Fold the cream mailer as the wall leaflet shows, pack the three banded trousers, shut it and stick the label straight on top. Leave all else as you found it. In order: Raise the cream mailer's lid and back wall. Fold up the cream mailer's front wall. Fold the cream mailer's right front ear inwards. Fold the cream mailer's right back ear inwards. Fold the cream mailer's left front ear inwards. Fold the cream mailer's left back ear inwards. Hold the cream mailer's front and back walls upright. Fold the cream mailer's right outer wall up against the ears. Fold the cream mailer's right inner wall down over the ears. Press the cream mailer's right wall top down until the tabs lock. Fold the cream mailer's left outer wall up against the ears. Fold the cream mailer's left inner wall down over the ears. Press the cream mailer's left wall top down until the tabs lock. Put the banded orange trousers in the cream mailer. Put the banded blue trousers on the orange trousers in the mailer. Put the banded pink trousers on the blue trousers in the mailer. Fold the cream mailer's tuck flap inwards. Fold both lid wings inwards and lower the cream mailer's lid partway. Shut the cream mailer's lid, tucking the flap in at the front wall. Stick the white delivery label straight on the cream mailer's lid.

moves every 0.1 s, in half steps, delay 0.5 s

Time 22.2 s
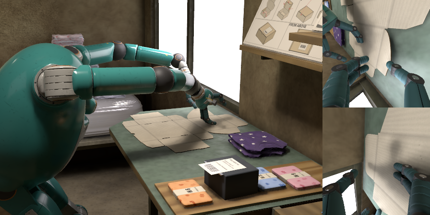C516 R563637681561567543446574461081t500449646i512548647m488548647e500581589 L542635714538574444460567562038t500531646i512475646m488475646e447578743

Ri500523496 Lt500496499
Rm500522497 Lt500498500
Lt500500501
Ri500524496m500522496 Lt500502501
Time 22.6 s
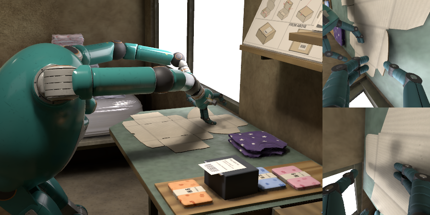C516 R563637681561567543446574461082t500449646i512548647m488548647e500581589 L542634714538574444459567562031t500523645i512475646m488475646e447578743

Lt500503502
Rm500522496 L503506504500500502500t500503502
L496504519503500504500t500503502
Rm500522496 L492516532505500503500t500502501
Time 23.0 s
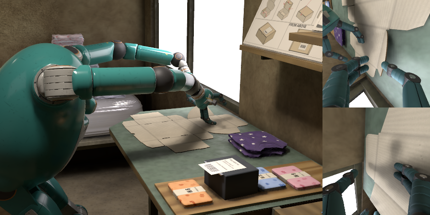C516 R563636681561567543446575461082t500449646i512549647m488549647e500581589 L542634714538574444459567562028t500520644i512475646m488475646e447578743

Ri500524496 L489532537507500505500t500502500
L492544524507500505500
L501542506505500503500
L508530488
